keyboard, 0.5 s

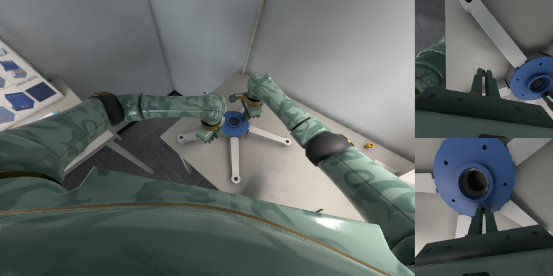R 185 552 396, 1 100 0, -20 0 98, 8. L 13 526 268, 1 100 0, 66 0 75, 8. Base. Camera 618, 0 89 46, 100 0 0

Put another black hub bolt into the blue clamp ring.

R> e60 x8 L> x8
